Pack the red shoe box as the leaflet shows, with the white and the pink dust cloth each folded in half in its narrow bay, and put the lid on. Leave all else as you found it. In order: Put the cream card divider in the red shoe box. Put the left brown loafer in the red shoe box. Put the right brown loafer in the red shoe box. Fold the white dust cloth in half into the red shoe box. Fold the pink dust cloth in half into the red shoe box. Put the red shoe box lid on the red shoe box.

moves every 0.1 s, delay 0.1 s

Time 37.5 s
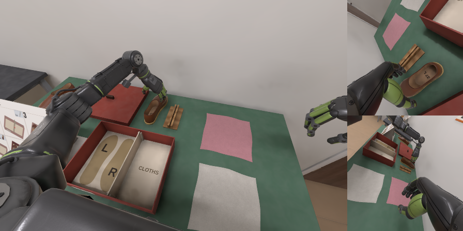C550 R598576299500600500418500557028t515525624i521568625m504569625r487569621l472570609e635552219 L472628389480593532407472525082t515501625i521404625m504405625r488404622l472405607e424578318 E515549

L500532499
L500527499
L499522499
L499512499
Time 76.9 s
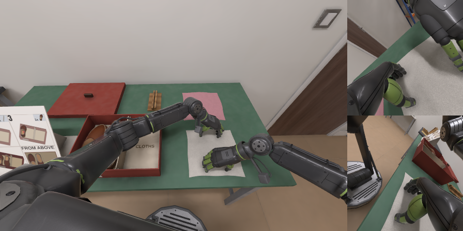C549 R547651304500600500400500500071t515503624i521589625m504588625r487590622l472591609e621585253 L546651348501600501400501501071t515497625i521411626m504412625r488410622l473410609e458598312 E514549

Lt501480499i500510500m500506500l500503500
Rt500508500i500495500m500495501r501495500l500494501 L497506500t502468497i499516499m500509499r500503500
R500504499t500513500i500489500m500488500r501489500l500487501 L498504500t503453490i499522497m500515498r500503500l499499498
R500502499500500499500i500489500r500489500l500487500 L499502499500500500500t504452487i499523496m500516497r500505500l499502498
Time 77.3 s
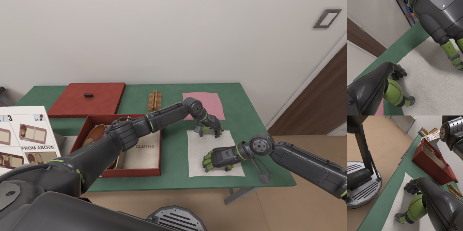C549 R547651304499600500400499500069t515504624i521587626m504588625r487588622l472587609e621585253 L546651348500600500400500501056t515490625i521421625m504417625r488416622l474417611e458598312 E514549

R501502499t500499500i500489500m500499500r500489499l500490499 L501501498t504456483i500521494m500517497r500512500l499510498
Ri500488500m500503500r500489499l500497500 Lt502480490i500519494m501517497r500516500l500514499
Rt500509500i500496500m500497500r500498500l500502500 Lt501490496i500516496m501513499r500515500l500513500
Rt501528496i500488498m500491499 Lt501495499i500514497m500507500r500511500l500510500
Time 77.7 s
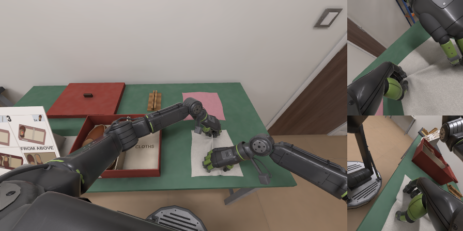C549 R547651304499600501400499500058t515508624i521578626m504585625r488573621l472576609e620585252 L546651347500600500400500501000t517450615i520438622m504437622r488430622l473428609e457598311 E514549

Rt503545488i500479495m500485497l500501500 Lt500500502i500510499m500504501r500508500l500507500
Rt504547484i500474493m500484497r500498500l500497500 Lt500505504i500507500r500506500l500506500
Rt504533485i500477493m500484497r500491500l500491500 Lt499508505i500504500m500502501r500505500l500505500
Rt502513494i500485495m500487498r500488500l500488500 Lt499508504m500502500r500504500l500505500
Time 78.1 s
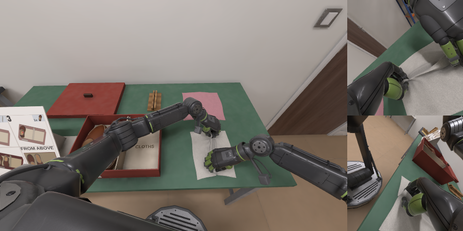C549 R547651303500600501400500500001t517549615i521561622m504569623r488574622l472576609e620585252 L546651347501600501400501501000t517454619i521440625m504440624r488440622l472438609e457598311 E514549

Rt501506499i499487497m500492500r500489500l500489500 Lt499507503i500502500m500501501r500504500l500504500
R499499498t500501501i499489498m500497501r500492500l500492500 Lt500501500i500504499m500502500
R499498498t500499502i499490498r500494500l501494500 L498499499t501493498i500507498m500503499
Ri500490498r500495500l501496500 Lt501491497m500504499r500501500l500501500
